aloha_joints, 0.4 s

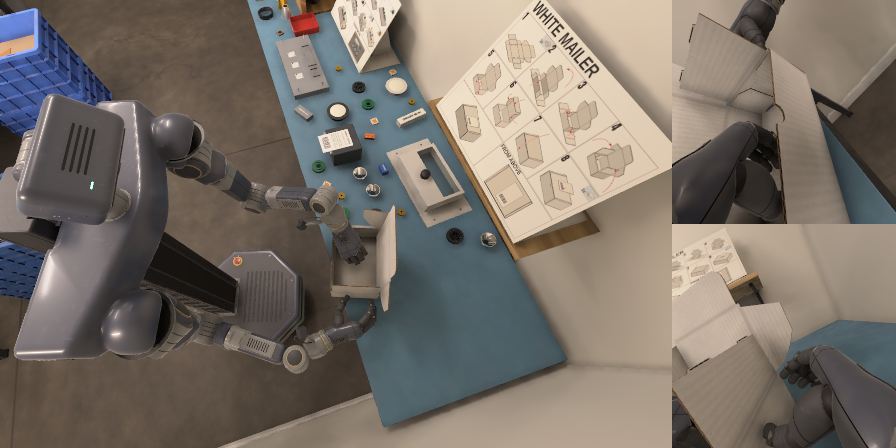R joints 45 -4 -26 96 80 -51 -17, 509 -133 873, 38 87 -31, 91 -29 28, 59, tips 14 10 124, 21 83 125, 4 84 125, -12 85 122, -28 88 109. L joints 4 23 -21 96 28 -82 -58, 498 41 820, 30 11 -95, -27 96 3, 31, tips 15 -24 124, 21 -70 125, 4 -70 125, -12 -71 122, -27 -73 109. Torso joints 534. Base. Camera 459 -272 1824, -1 38 -93, 100 -3 -2
[0.064, 0.396, -0.373, 1.675, 0.487, -1.432, -1.004, 0.32, 0.015, -0.024, 0.124, 0.021, -0.070, 0.125, 0.004, -0.070, 0.125, -0.012, -0.071, 0.122, -0.027, -0.073, 0.109, 0.777, -0.066, -0.454, 1.683, 1.395, -0.883, -0.293, 0.62, 0.014, 0.010, 0.124, 0.021, 0.083, 0.125, 0.004, 0.084, 0.125, -0.012, 0.085, 0.122, -0.028, 0.088, 0.109, 0.534, 0.000, 0.000, 0.000]

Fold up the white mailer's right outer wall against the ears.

[0.061, 0.393, -0.380, 1.653, 0.474, -1.429, -1.006, 0.39, 0.015, -0.024, 0.124, 0.023, -0.082, 0.127, 0.004, -0.070, 0.125, -0.012, -0.071, 0.122, -0.027, -0.073, 0.109, 0.774, -0.068, -0.453, 1.659, 1.520, -0.885, -0.539, 0.73, 0.015, 0.000, 0.124, 0.021, 0.084, 0.125, 0.004, 0.084, 0.126, -0.012, 0.086, 0.122, -0.028, 0.087, 0.109, 0.533, 0.000, 0.000, 0.000]
